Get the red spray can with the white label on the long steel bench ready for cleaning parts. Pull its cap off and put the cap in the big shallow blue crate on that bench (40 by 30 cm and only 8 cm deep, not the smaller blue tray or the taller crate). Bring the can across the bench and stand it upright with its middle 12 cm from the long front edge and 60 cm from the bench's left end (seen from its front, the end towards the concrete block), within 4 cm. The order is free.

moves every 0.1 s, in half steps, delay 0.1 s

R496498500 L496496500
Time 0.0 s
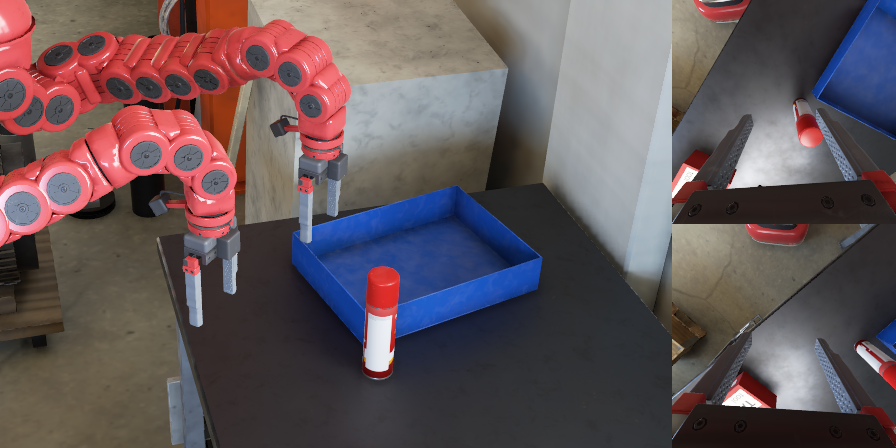C533 R458759584500600500548500588080e412694568 L498758638500600500547500588080e454694661

R510496511503496492500 L501488498499500497500
R527492529507488481500e501506503 L510474499495498492500e502504504
R551486551511478464500 L519456500494496487500
R573480572511468448500 L528440501491494480500
R578476579509466444500 L529438502491494480500
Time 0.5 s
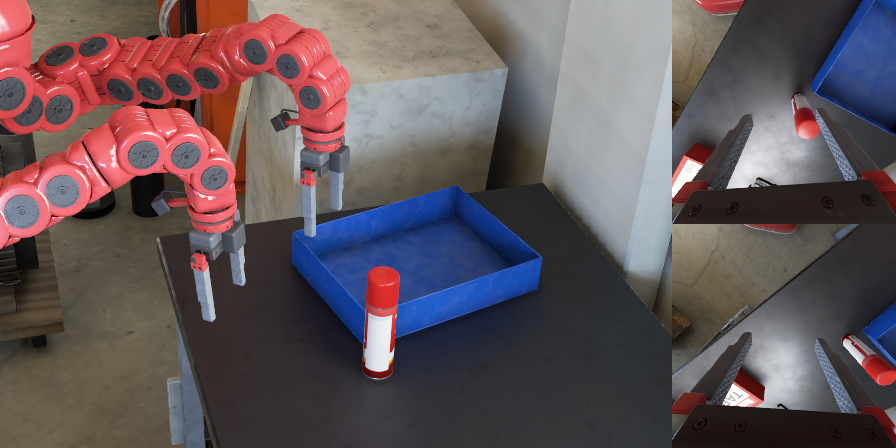C533 R466758590514599505538490592080e410696569 L500753638506600497546500589080e453694662

R568476569506470449500e490624569 L528442501493496481500
R555480556505478458500e496630585 L522452502493496484500e499484509
R546488540503484464500e493614590 L521458501494496487500
R541494533503488469500e491586582 L519460500494498487500
R542494538501486465500e487566577 L522452499494498487500
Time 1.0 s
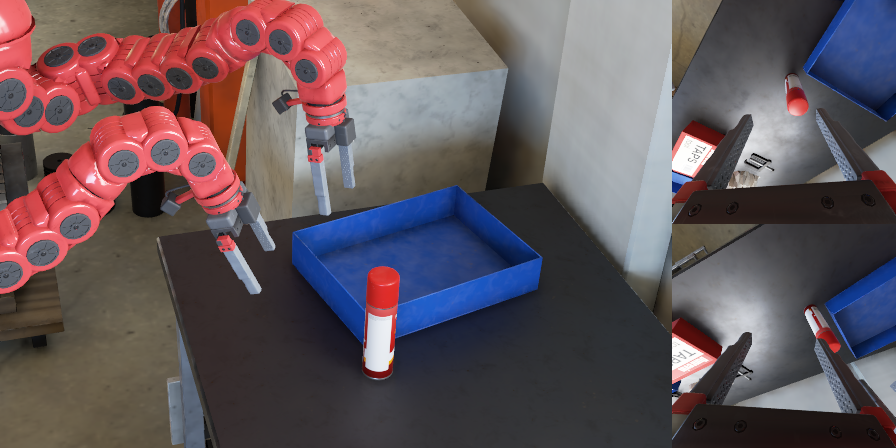C533 R479753603543590513516479596080e408715582 L506743639518598492543499590080e453691665

R563482561497478451500e482568590 L531432500491496480500
R583476583494472435500e479578602 L540414499488494474500
R599466598489468423500e478590607 L548402502486494470500
R602466601485470418500e482598600 L548402502486494470500
R599464595483474418500e486600583 L544408502488494471500e503480507
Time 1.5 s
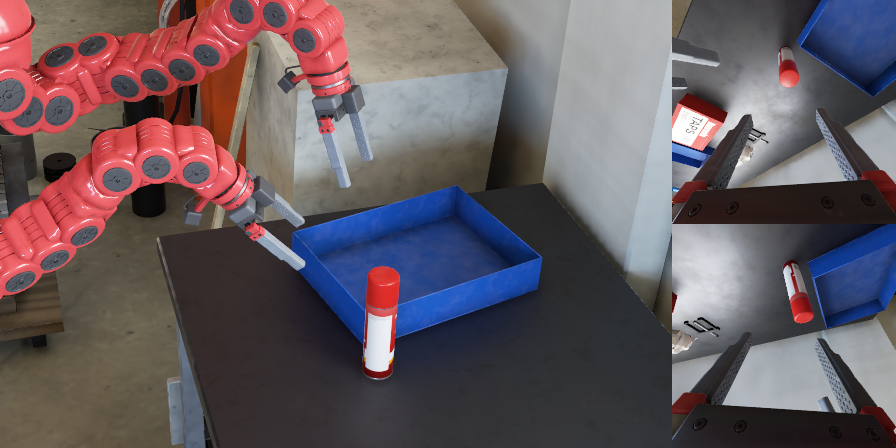C533 R497748620574564521487483598080e405729600 L515726639535593486540499592080e452685668

R587466587482480423500 L538418500488494474500
R571470575483484433500 L530432497489496479500
R551474558488490448500 L523450500493496484500
R529482537493494465500 L512468500
R512488519
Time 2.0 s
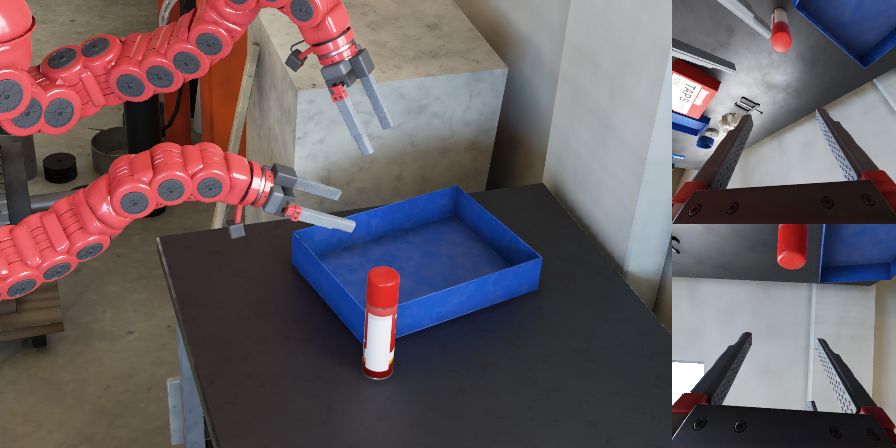C533 R510744633590537524475499597080e404741608 L521715639546587482537500593080e453683669

R503492507499498490500 L500490500499500497500
hold
hold
R496498500
R496498500 L496498500
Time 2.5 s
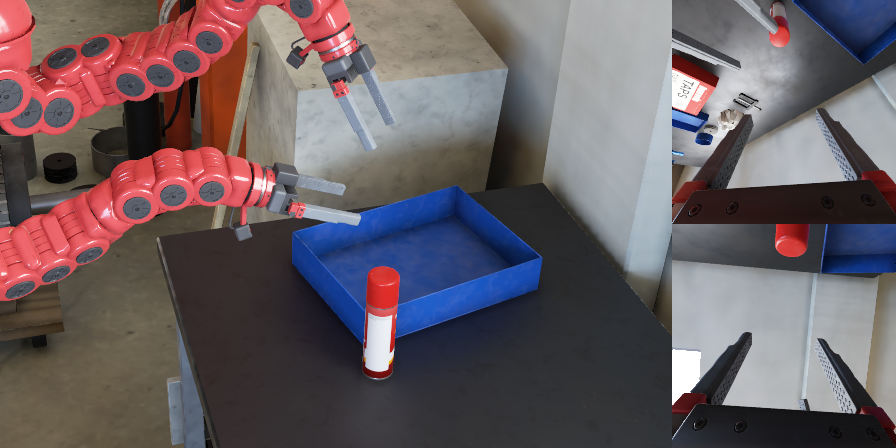C533 R510743633591534524474500597080e404743609 L521715639546587482538500593080e453682669

R496498500
R496504500e504508498 L496504500e502506501
R496514500e504518498 L496514500e502516501
R496528500e504530498 L496526500e500530500
R497540498e505544496 L497540498e503542499
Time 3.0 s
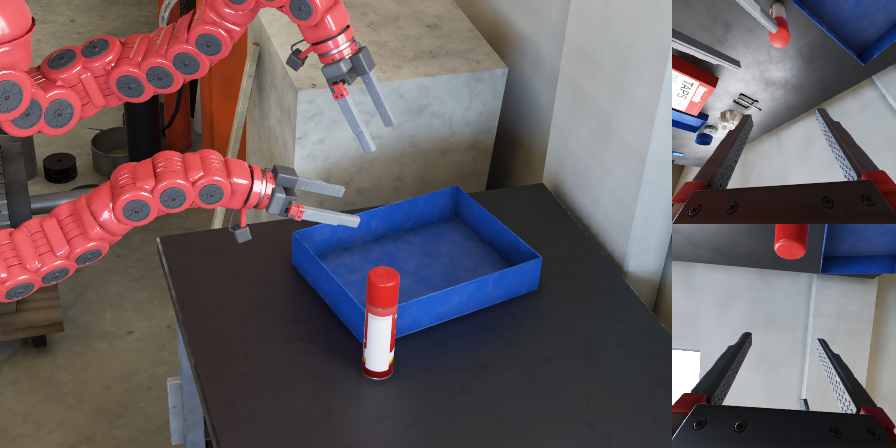C533 R510746633591534524474500597080e403745609 L521717639546587482537500593080e452685669

R497552498e503552495 L497552498e503554499
R498558499e502558497 L497560498e503562499
R498554499e503554495 L496556500e503558499
R498550499e502554497 L497552498e501554498
R497548498e503552495 L497548498e503550499
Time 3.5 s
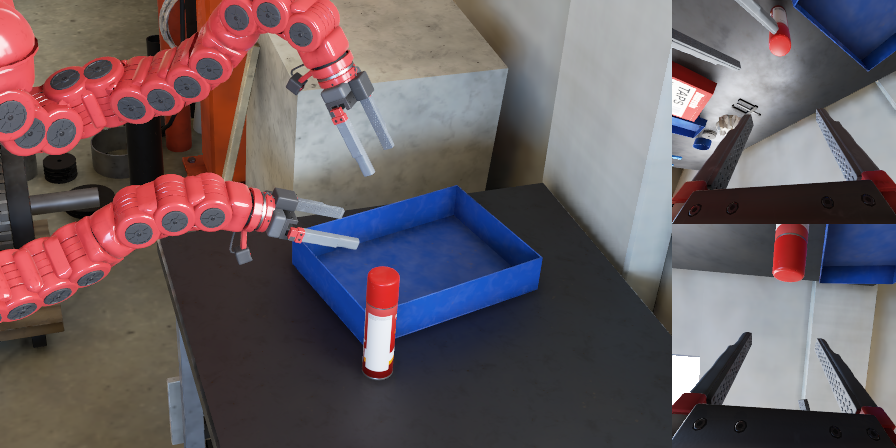C533 R510757633591534524474500597080e403756609 L521728639546587482537500593080e453696669

R496544500e502550497 L497544498e503546499
R496546500e502550497 L497546498e503548499
R496546500e502550497 L497546498e502550501
R497546498e503548495 L497544498e502546501
R497542498e505544496 L496542500e501542498
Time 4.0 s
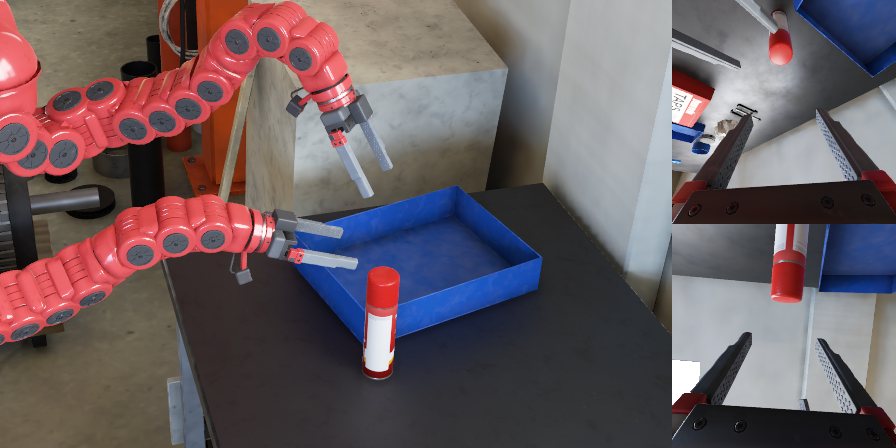C533 R510767633591534524474500597080e403766609 L521738639546587481538500593080e453706669

R498542499e505546496 L496542500e501544498
R497546501e505550496 L496548500e502550501
R497548501e504552498 L497550498e503552499
R496546500e502548497 L498546499e503548499
R497544498e502548497 L498544499e503546499
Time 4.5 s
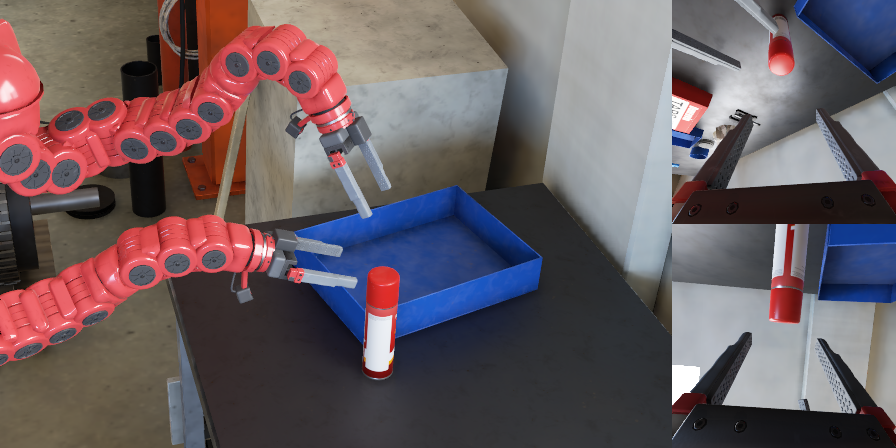C533 R510777633591534524474500597080e403775609 L521748639546587482538500593080e452716669

R497540498e503544495 L496540500e503542499
R497540498e505544496 L497540498e501542498
R497544501e505548496 L496542500e502546501
R497546501e504550498 L497546498e501550498
R498550499e505552496 L497550498e501552498
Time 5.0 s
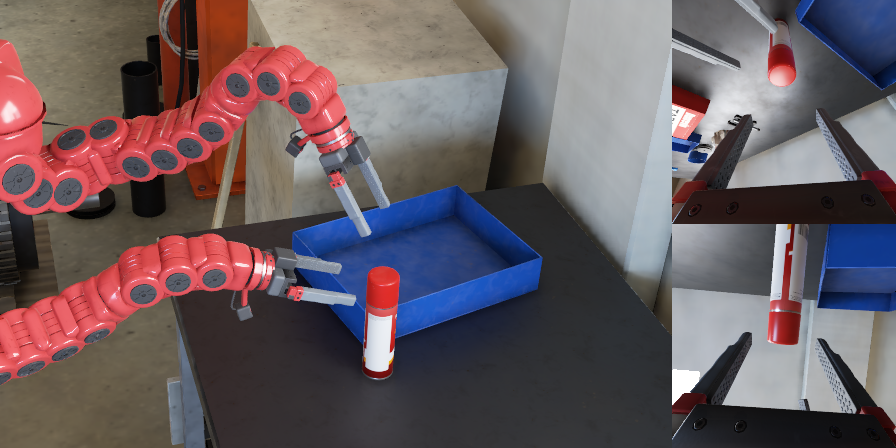C533 R510787633591534524474500597080e403785609 L521758639546587482537500593080e452725669

R497550498e502554497 L498552499e503554499
R497546498e502550497 L497546501e502548501
R496544500e502548497 L496542500e502546501
R497542501e504546498 L496540500e501544498
R497536501e505544496 L497536498e503540499
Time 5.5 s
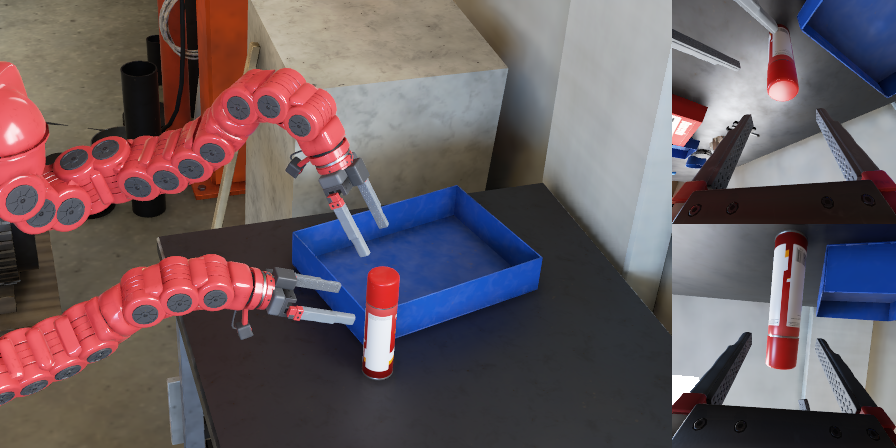C533 R510796633591534524474500597080e403795609 L521767639546587482537500593080e453735669

R498528499e505534496 L497528498e501530498
Re505522496 L498516499
hold
hold
hold
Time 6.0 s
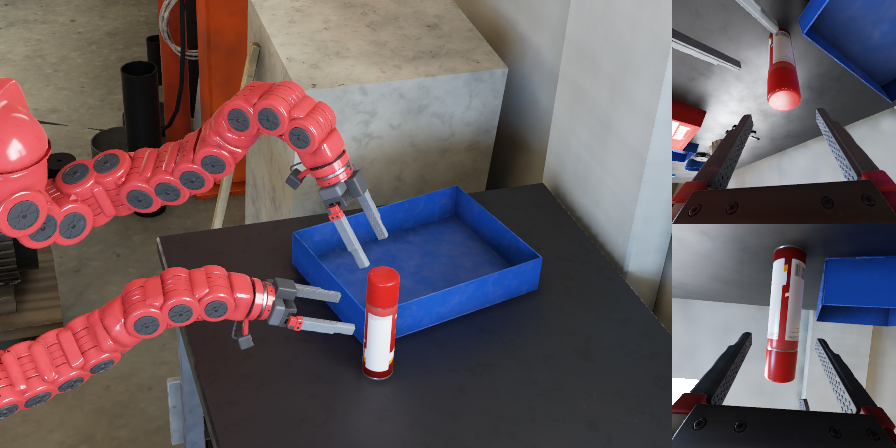C533 R510799633591534524474500597080e404799609 L521771639546587482538500593080e453738669

hold
R517506506 L505518496
R539514513 L511538493
R565526520 L524562489
R582530523 L529574488498500499500
R584536520 L527576486
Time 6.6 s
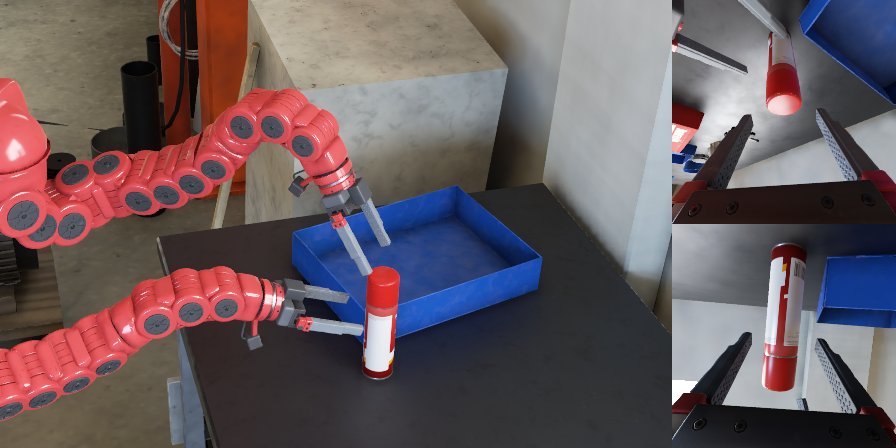C533 R517803636591534524474500597080e412796605 L524777638546587482537500593080e454744668

R576530514 L525568487
R562522510 L521554489e515546483
R546512505 L515544491
R527502503
L503512495
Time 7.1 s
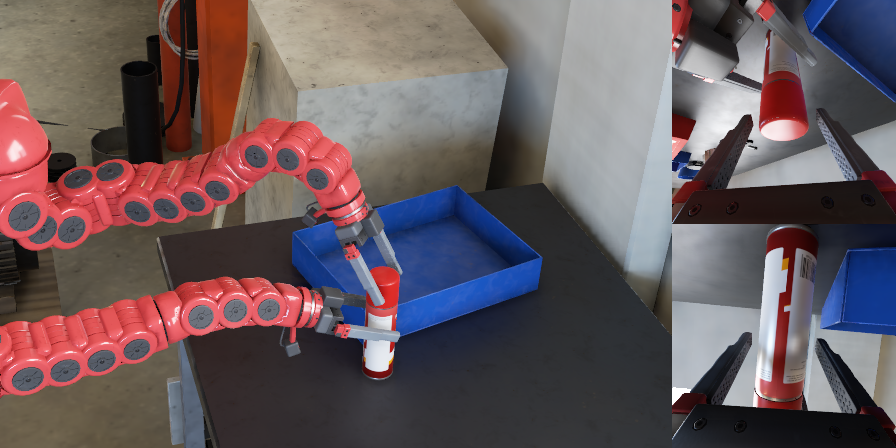C533 R532809639591534524474501597080e423785604 L529790636546587481537500593080e456752665

R500494500
R498498499500500500460 L497498498500500500460
R498498499500500500460 L497498498500500500460
R497498501500500500460 L498498499500500500460
L498496499500500500460
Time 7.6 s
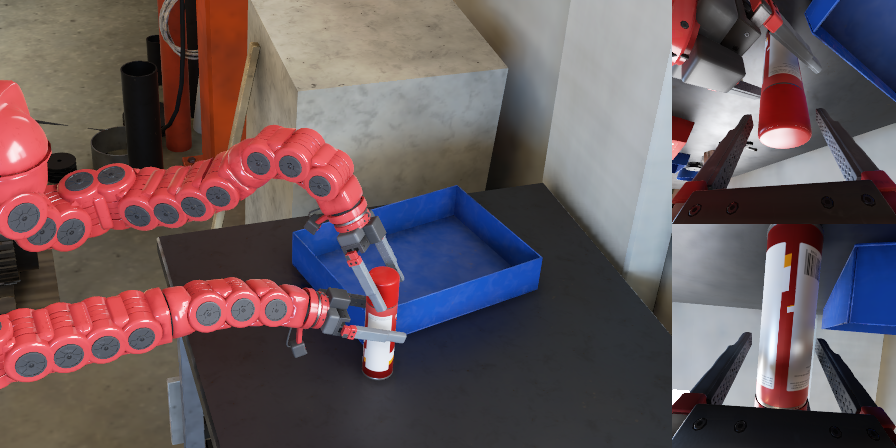C533 R533809639591534524474500597073e424783605 L529791636546587481538500593066e456753665

R496496500500500500460 L498496499500500500460
R497496498500500500490 L496496500500500500490
R497496498500500500490 L496496500501500498490
R496496500500500500490 L496496500501500498490
hold
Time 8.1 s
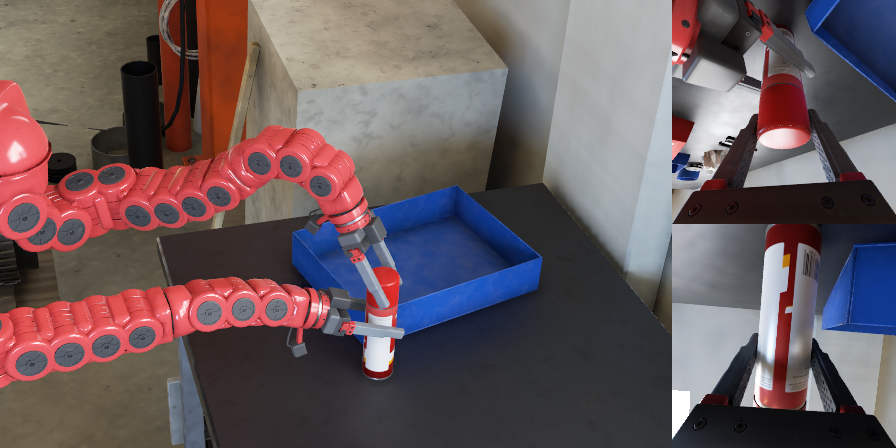C533 R533809639591534524474500597056e423783605 L530792636546586481538500593056e456753665

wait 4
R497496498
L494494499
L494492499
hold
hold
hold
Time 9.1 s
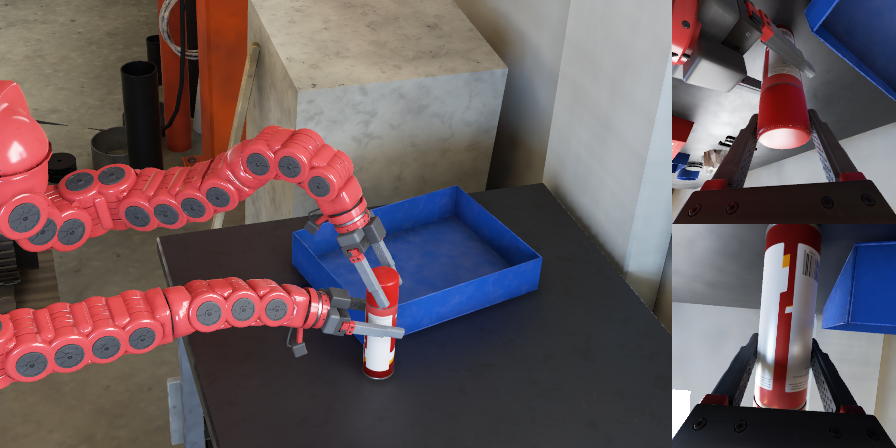C533 R533808639591534524474500597056e423783605 L529791636547586481537500593056e456753665

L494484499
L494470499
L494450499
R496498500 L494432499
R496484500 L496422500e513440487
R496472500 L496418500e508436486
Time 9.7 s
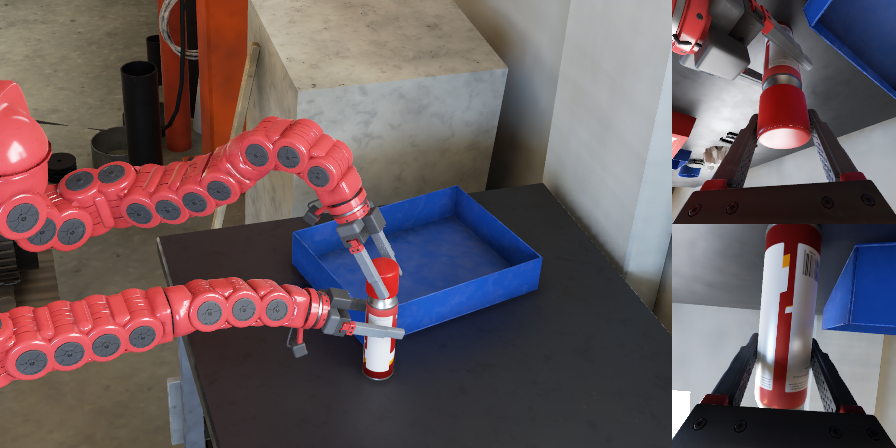C533 R533809639591535524474500597056e424782605 L529784636547586481538500593057e456746665

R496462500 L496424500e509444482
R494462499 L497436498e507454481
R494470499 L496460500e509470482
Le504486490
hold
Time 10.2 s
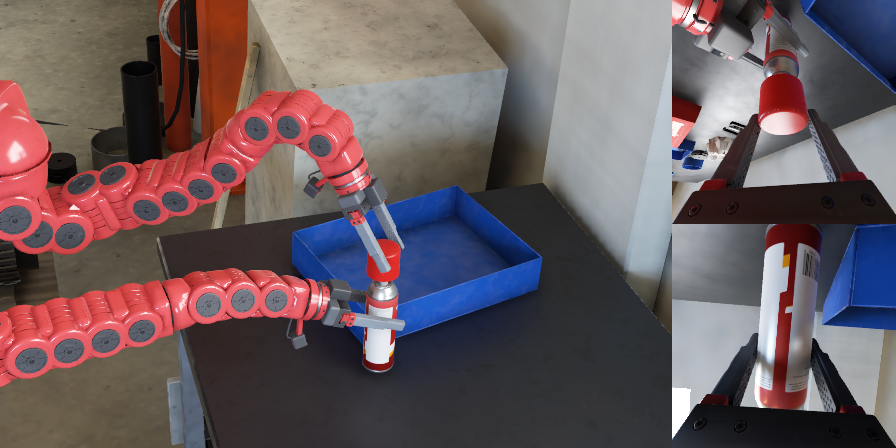C533 R533803639591534524474500597056e424779604 L529772636547586481538500593057e458738662

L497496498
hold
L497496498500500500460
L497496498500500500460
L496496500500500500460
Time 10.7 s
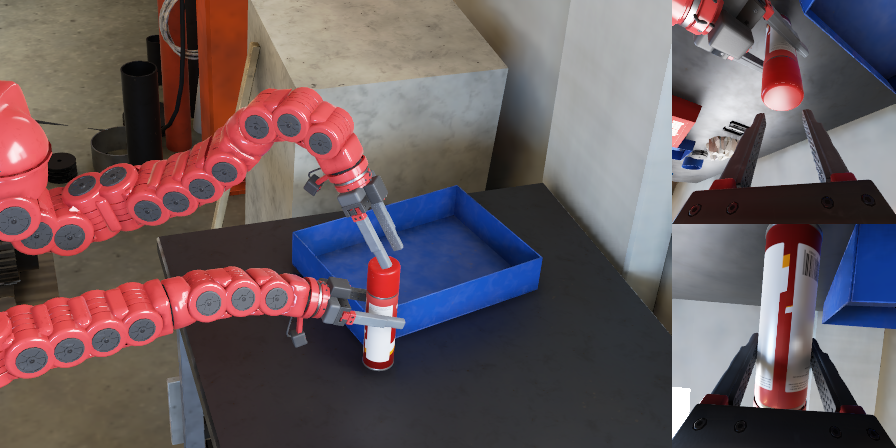C533 R533803639591534524474500597056e424779604 L529771636547586481538500593046e458738662

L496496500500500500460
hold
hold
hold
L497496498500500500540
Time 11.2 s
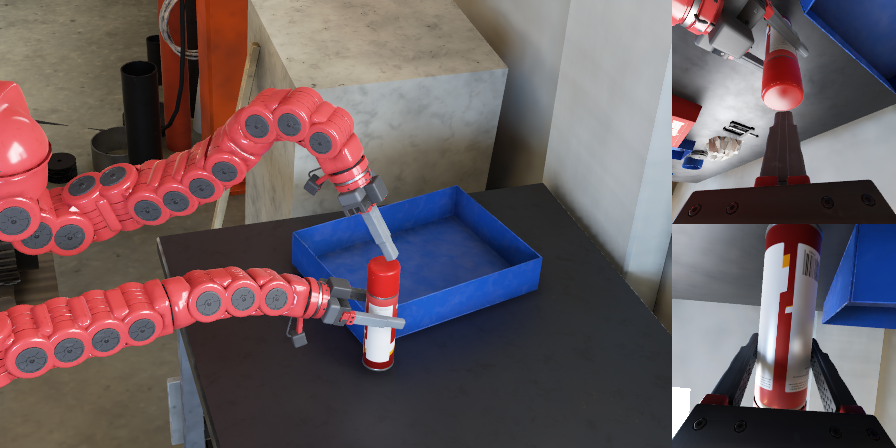C533 R533803639591534524474500597056e424779604 L529771636546587481538500593000e458738662

L497496498500500500540
R495494497 L497496498500500500540
L496498500500500500540
L496498500500500500540
R496496500 L497498501501500498540
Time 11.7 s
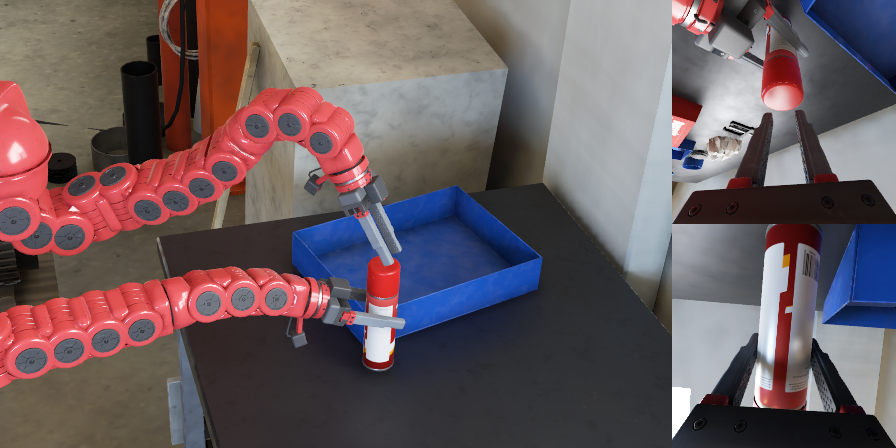C533 R533803639591534524474500597056e424779604 L529771636546587481538500593042e458738662

L497496501501500498538
hold
hold
L497496498
L493498500
L478500505
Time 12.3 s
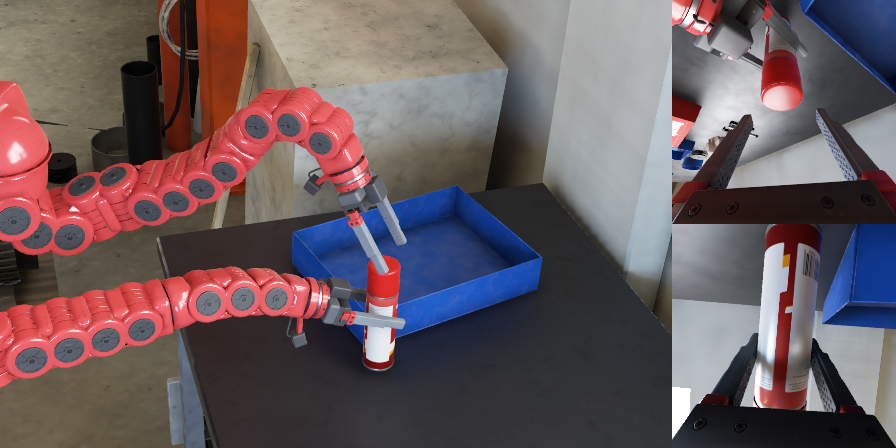C533 R533803639591534524474500597056e424778604 L529771636547586481538500593080e458738662

L468510510e497532512
L473528509e495540516
L485548505e493542515
L504558498e500540507
L514560492
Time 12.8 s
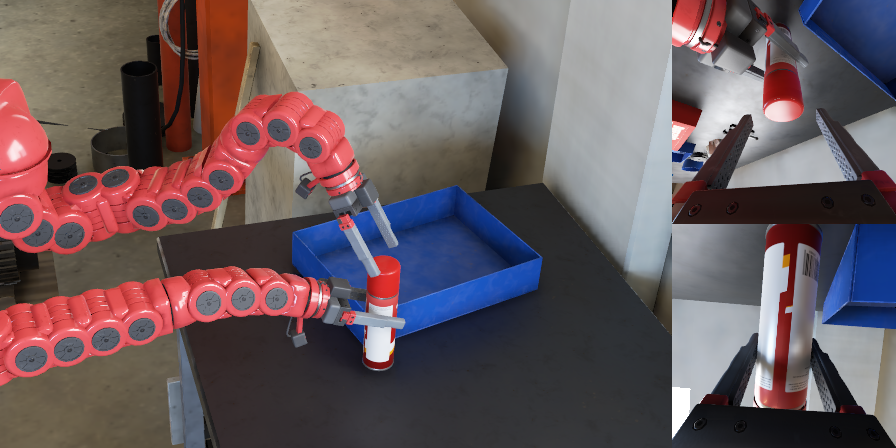C533 R533803639591534524474500597056e424779604 L526776637547586481538499593080e456746664

L518546490
L515534491
hold
L501508498
hold
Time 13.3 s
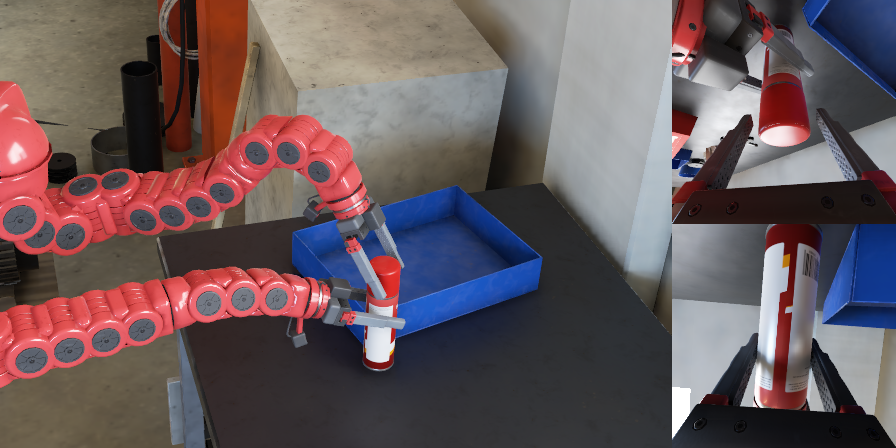C533 R533803639591534524474500597056e424778604 L529785636546587481538500593080e457751663

L498498499500500500460
L497496498500500500460
L497496498500500500460
L496496500500500500460
L497496501500500500460
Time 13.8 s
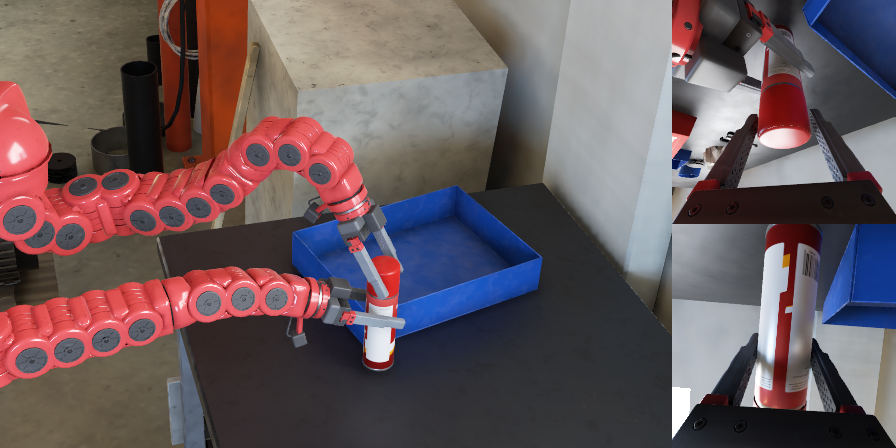C533 R533803639591534524474500597056e424779604 L529785636546587481538500593056e457751663

L497496501500500500490
L496496500500500500490
L496496500500500500490
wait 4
L498486499
L498472499
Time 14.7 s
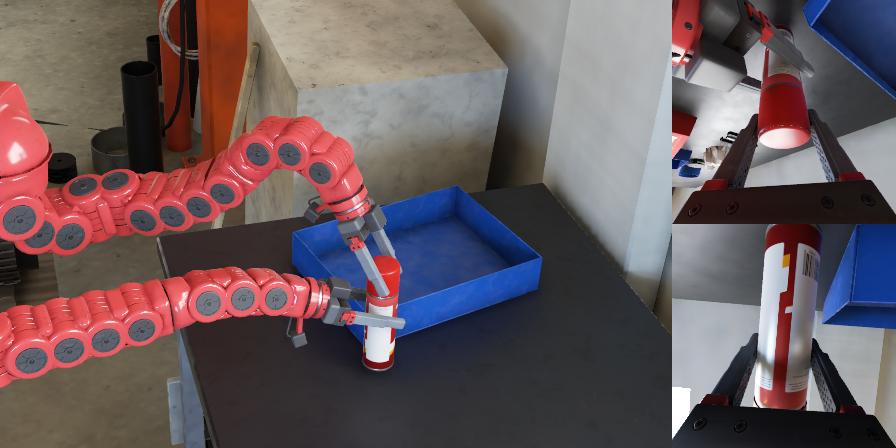C533 R533803639591534524474500597056e424779604 L529785636546587481538500593055e457750663

L497452498
L495438497
L495430497
L496430500e499442490
L495450497e500462488
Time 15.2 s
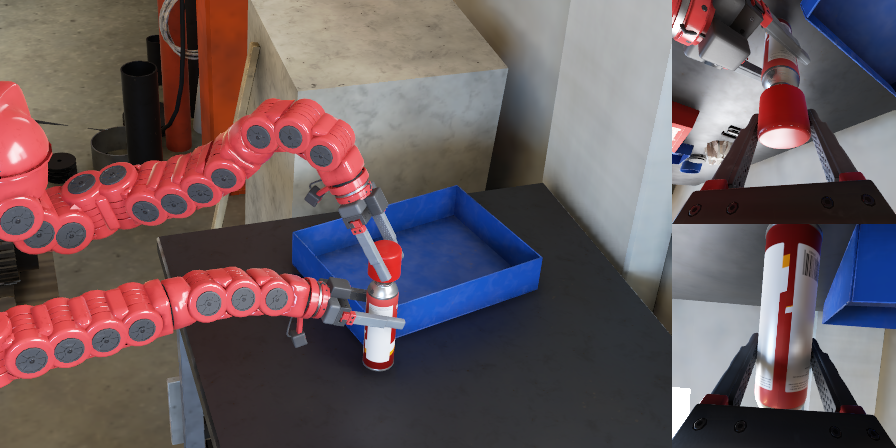C533 R533803639591534524474500597056e424778604 L529774636546587481538500593055e457739663

L496472500e504482490
hold
hold
hold
hold
hold
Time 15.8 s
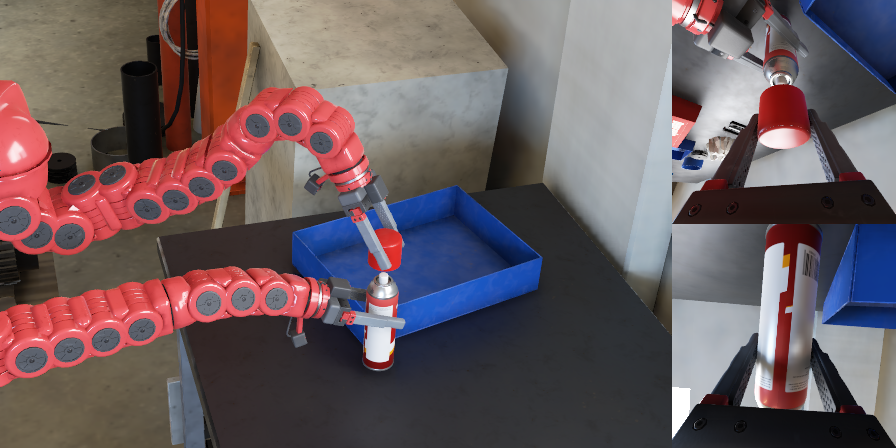C533 R533803639591534524474500597056e424778604 L529771636546587481538500593055e458737662

hold
L497498498
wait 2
R477498483500498500500 L499496521501492498500
R456498468500496500500 L501498548501484498500
R429500448500492500500 L502504579500474500500
R413494436501488498500 L504510599500466500500
R414488437502488497500 L504520599500466500500
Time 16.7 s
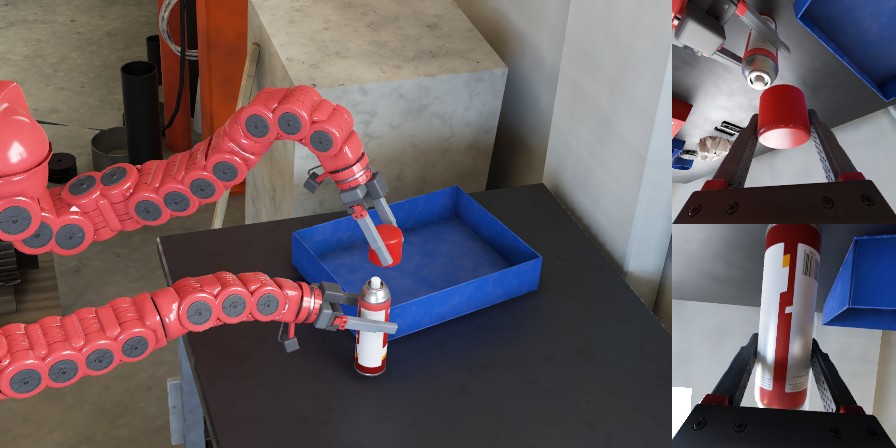C533 R526804634590535526472500596056e416788596 L530772644548587486529500596055e458740666

R425486443502490497500 L501530588500470500500e499534535
R435484452502490497500e444538479 L501536574500476500500e494532536
R439486455501492498500e449548513 L501540569500478500500e492532540
R435492450500492500500e451554537 L500552571500476500500e489538540
R430496442500494500500e452550546 L500566575501474498500e490552539
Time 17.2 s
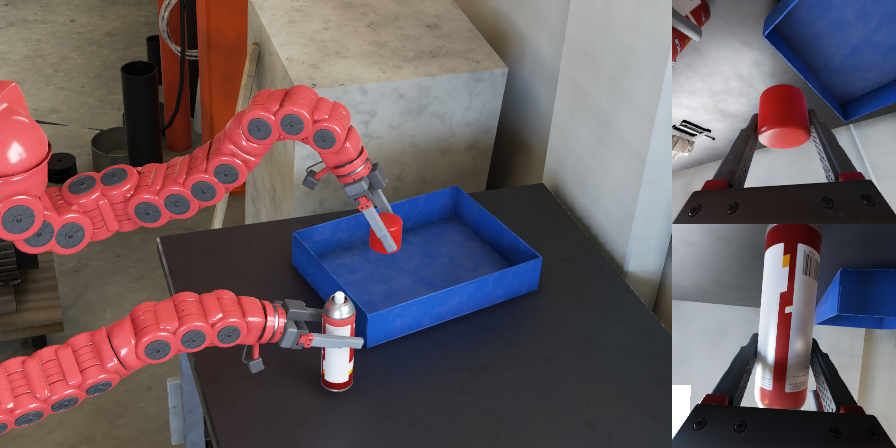C533 R510802622588534533465499594056e404797593 L531780662549587496508500600055e457747673

R427504440498494499500e459544543 L501578578501474498500e488562538
R424506441498492499500e468542529 L501588578499474497500e483560539
R428504445498492499500e484528511 L500592571498476499500e483562534
R435504452498492499500 L500596561498480499500
R447506464 L497596546500486500500
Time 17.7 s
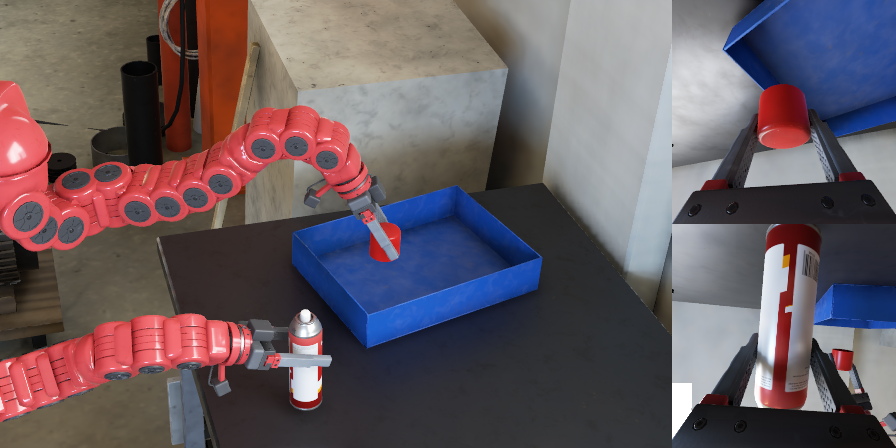C533 R497803611586534537461499592056e396804599 L532796676550587504492500600055e453759680

R459518472498496499500 L498594534501490498500
R471524482 L499588521501492498500
R485524490500498500524 L497584512
R490518496500498500500e507538481 L497572505e494566487
L497568501e500568481
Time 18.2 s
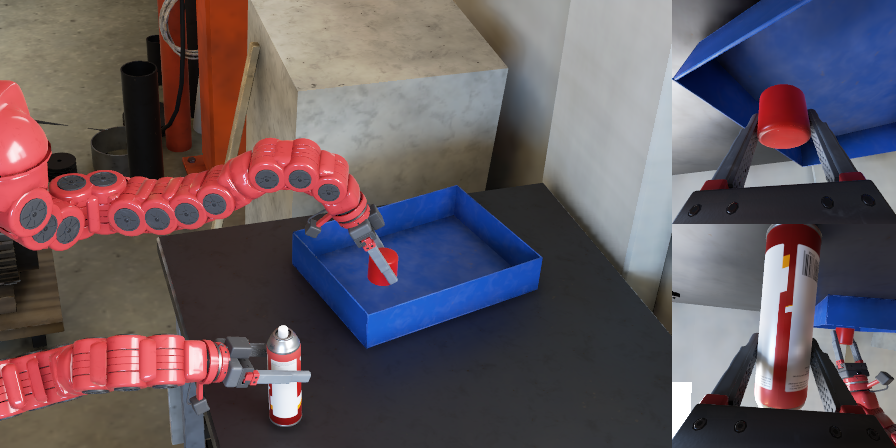C533 R491807607585534539458500591063e393808599 L532816682550587507486500599055e451772680

L496562500e503570473
L497556501e503566469
L497548498e503554473
L497542498
L497530501
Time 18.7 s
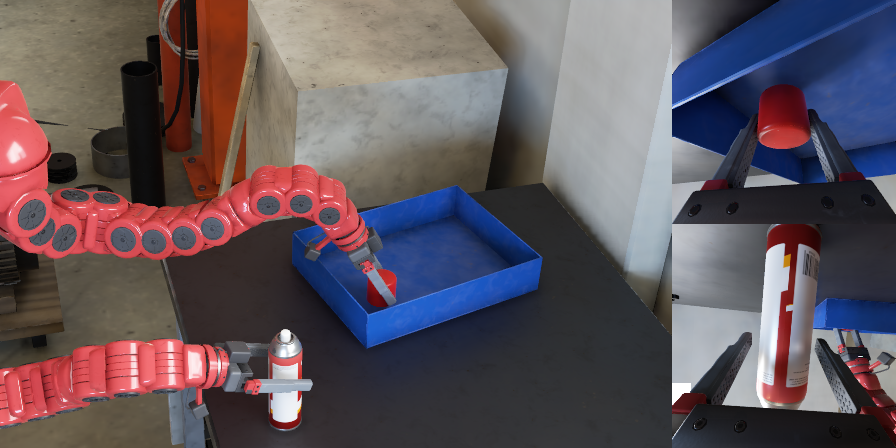C533 R491808607585534540458500591080e394811597 L532827681550587507486500599055e451784675

L497522501500500500524
R485492493 L496514500
R469486485
R465484485 L497502498
hold
